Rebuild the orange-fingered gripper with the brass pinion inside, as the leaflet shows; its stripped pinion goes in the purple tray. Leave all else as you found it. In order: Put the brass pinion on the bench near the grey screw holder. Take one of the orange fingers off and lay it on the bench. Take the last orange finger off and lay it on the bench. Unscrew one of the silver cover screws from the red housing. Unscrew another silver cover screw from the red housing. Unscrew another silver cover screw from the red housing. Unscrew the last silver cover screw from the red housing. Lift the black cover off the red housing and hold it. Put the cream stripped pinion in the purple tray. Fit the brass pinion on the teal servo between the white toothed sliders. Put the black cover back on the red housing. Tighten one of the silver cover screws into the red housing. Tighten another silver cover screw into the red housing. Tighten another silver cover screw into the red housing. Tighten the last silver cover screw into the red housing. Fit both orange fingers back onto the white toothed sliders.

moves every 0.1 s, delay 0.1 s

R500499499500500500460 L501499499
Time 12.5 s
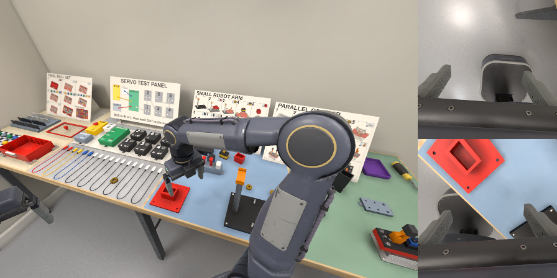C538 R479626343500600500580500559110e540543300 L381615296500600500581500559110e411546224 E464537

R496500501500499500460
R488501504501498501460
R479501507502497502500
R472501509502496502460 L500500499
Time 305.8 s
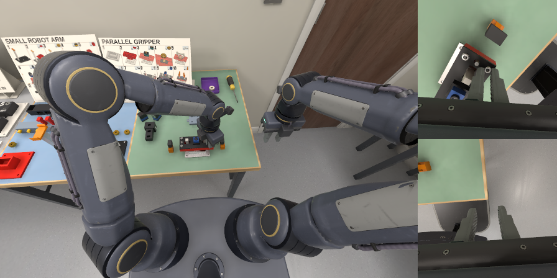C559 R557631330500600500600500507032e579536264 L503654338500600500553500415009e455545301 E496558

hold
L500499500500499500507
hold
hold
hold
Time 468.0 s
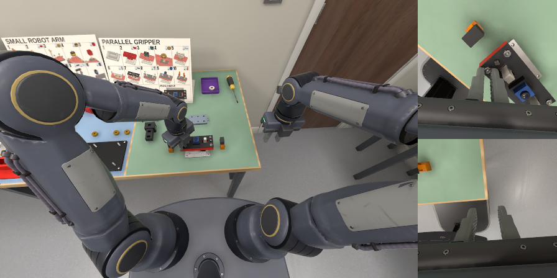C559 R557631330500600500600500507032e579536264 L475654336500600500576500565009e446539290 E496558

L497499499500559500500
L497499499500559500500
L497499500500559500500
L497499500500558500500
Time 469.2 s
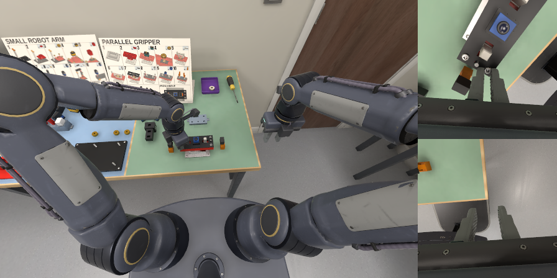C559 R557631330500600500600500507032e579536264 L472654336500600500553500415009e432543295 E496558

hold
hold
L500500499500487500500
L501500498500464500500
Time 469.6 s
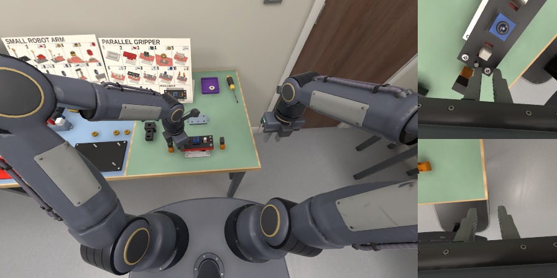C559 R557631330500600500600500507032e579536264 L472654336500600500554500416016e432543294 E496558

L502499497500447499500
L502499497500441499500
L502500498500441500500
L503500499500441500500e514497498
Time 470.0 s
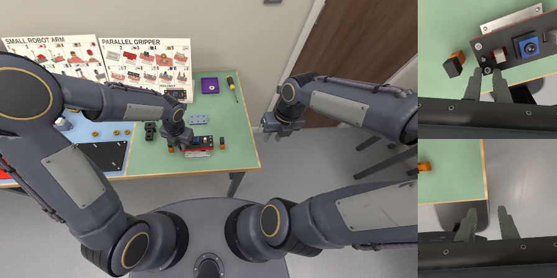C559 R557631330500600500600500507032e579536264 L473654336500600500597500477016e437541292 E496558

L503499500500442500500
L502499500500441500500
L502499501500442499500
L502500501500442499500
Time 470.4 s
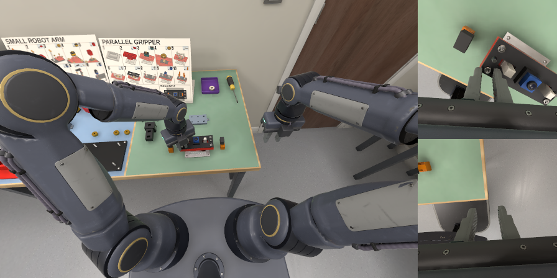C559 R557631330500600500600500507032e579536264 L475654336500600500581500559016e443540291 E496558

L501500501500455500500
L500499500500478500500
L500499499500494500500
hold
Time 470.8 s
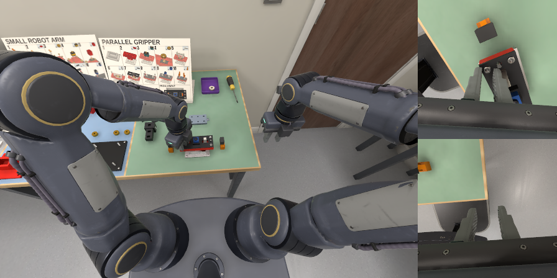C559 R557631330500600500600500507032e579536264 L475654337500600500540500591016e449539289 E496558

hold
L499499499500501500490
hold
hold
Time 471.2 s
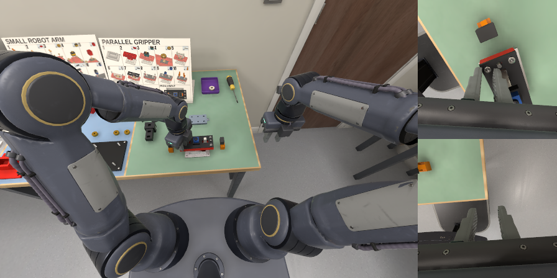C559 R557631330500600500600500507032e579536264 L475654337500600500541500591016e449539289 E496558

hold
hold
hold
L499500499500513500500
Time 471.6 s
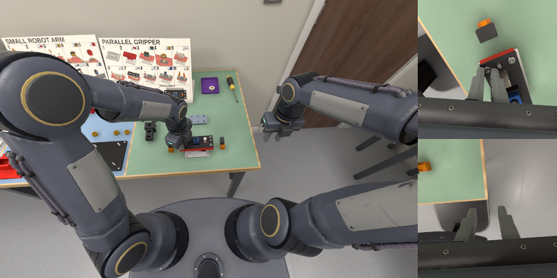C559 R557631330500600500600500507032e579536264 L475654337500600500541500591009e449539289 E496558

L499500498500536500500
L498500498500552500500
L497500498500558500500
L497500499500557500500
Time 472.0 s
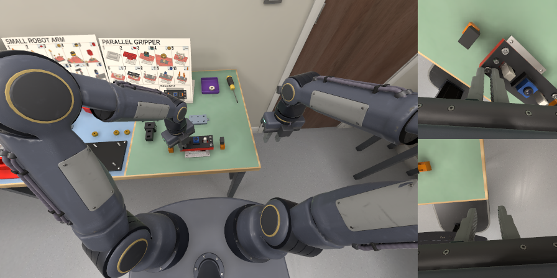C559 R557631331500600500600500507032e579536264 L474654336500600500583500556009e445539291 E496558

L497500499500559500500
L497500500501560500500
L497500501501559500500
L497500501500558500500
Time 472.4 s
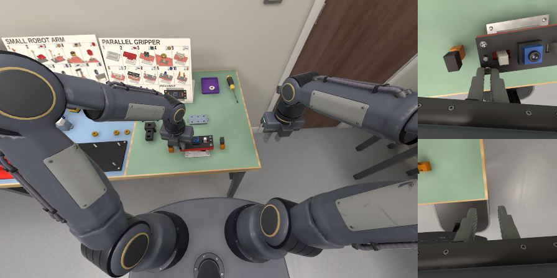C559 R557631331500600500600500507032e579536265 L473654336500600500596500473009e438541292 E496558

L497500502500559500500
L498500501500545500500
L499500501500523500500
hold
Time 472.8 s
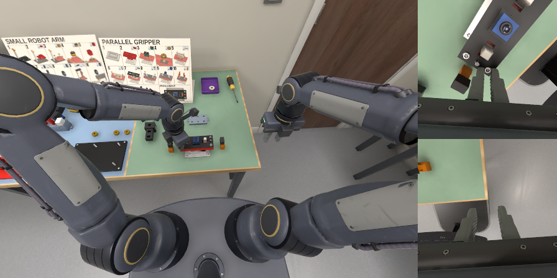C559 R557631331500600500600500507032e579536264 L472654336500600500554500416009e432543295 E496558

hold
L500500500501500500510
L500500500501500500507
hold
hold
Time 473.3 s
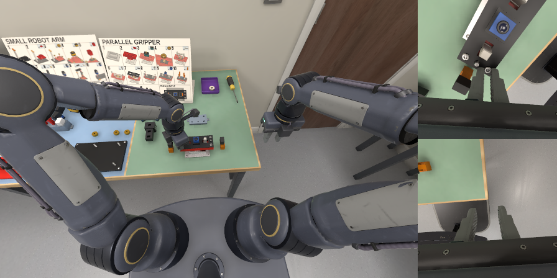C559 R557631331500600500600500507032e579536265 L472654336500600500552500415009e432544295 E496558

hold
hold
L500500498500495499500
L500500498500476499500
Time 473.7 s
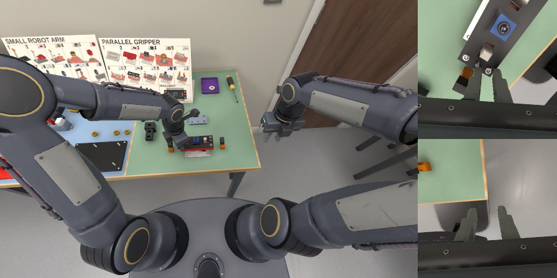C559 R557631330500600500600500507032e579536264 L472655337500600500553500415016e432544295 E496558

L501499498500454500500
L503499497500443500500
L503499498500442500500
L503499499500441500500
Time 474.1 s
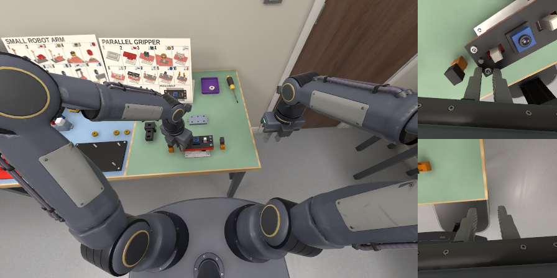C559 R557631330500600500600500507032e579536264 L473655336500600500590500456016e436542293 E496558

L503499499500441500500
L502500499500442500500
L502500500500442499500
L502500501500441499500
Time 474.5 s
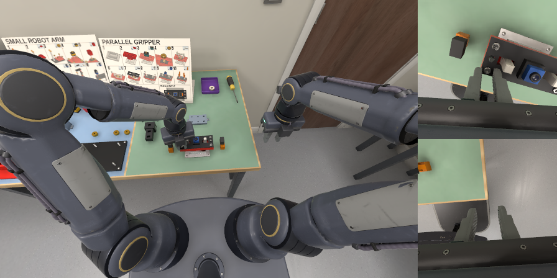C559 R557631330500600500600500507032e579536264 L474655336500600500592500539016e443540291 E496558

L502499502500445500500
L501499501500466500500
L500499499500488500500
hold
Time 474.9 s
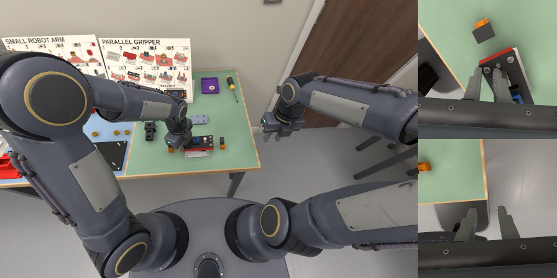C559 R557631330500600500600500507032e579536264 L475654337500600500542500591016e449539289 E496558

hold
L500500499500501500490
hold
hold
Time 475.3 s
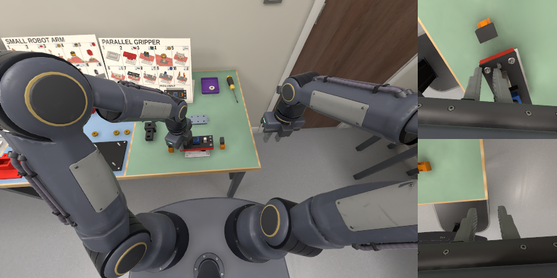C559 R557631330500600500600500507032e579536264 L475655337500600500541500591016e450539289 E496558

hold
hold
hold
L499499500501504500500
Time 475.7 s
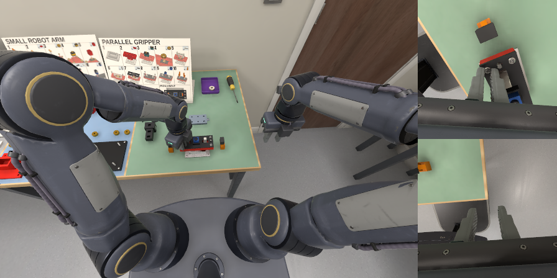C559 R557631330500600500600500507032e579536264 L475655337500600500541500591009e450539290 E496558

L499499499501524500500
L498500498500545500500
L497500498500556500500
L497500498500558500500
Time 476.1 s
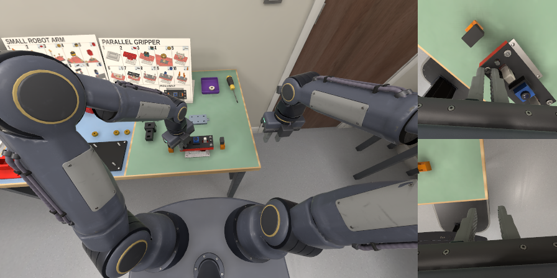C559 R557631331500600500600500507032e579536265 L475655336500600500576500565009e447539290 E496558

L497500499500558500500
L497500500501560500500
L497500500501560500500e480507506
L497500501500558500500
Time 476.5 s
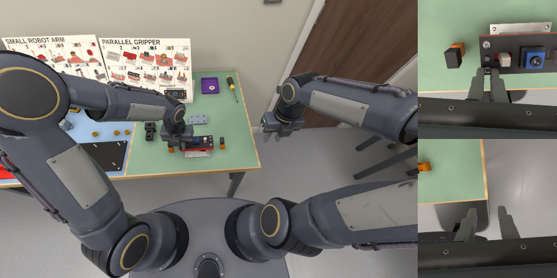C559 R557631331500600500600500507032e579536265 L473655336500600500599500483009e439541292 E496558

L497500501500558500500
L498500502501554500500
L499500501501534500500
L500499500500513500500
